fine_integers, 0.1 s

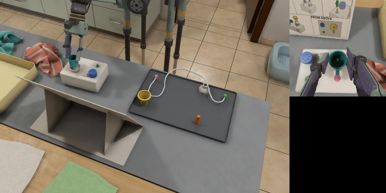R 701 -92 154, 59 8 -81, 13 -99 0, 38. Camera 1402 550 938, -60 -26 -76, -41 91 2
70069,-9185,15352,-29429,-1861,-9618,3821

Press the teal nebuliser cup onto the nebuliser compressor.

70074,-9151,15239,-29444,-1853,-9618,2899
